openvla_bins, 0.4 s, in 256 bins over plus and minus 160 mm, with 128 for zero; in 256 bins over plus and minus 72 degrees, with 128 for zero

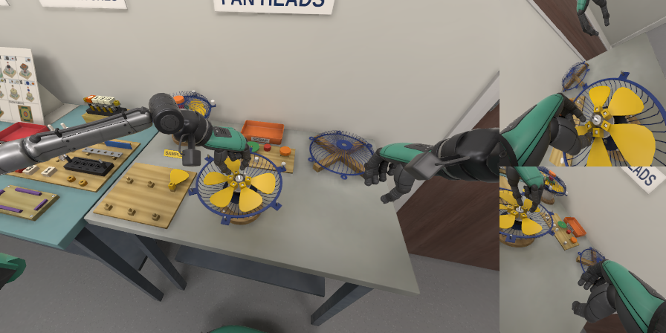R 264 45 427, 2 70 71, -21 -70 69, 30, tips 15 24 125, 21 69 126, 4 70 126, -12 70 122, -27 72 109. L -37 5 534, 5 63 77, -93 32 -20, 12, tips 15 -28 124, 15 -66 126, 7 -44 68, -10 -40 61, -21 -40 56. Base. Head 13 42. Camera 513, -1 -70 -72

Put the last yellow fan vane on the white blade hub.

128 128 128 128 128 128 80 128 128 128 128 128 128 128 128 128 128 128 128 128 128 128 127 122 123 128 128 128 30 128 128 128 128 128 128 127 129 131 128 128 130 128 128 130 128 128 128 128 128
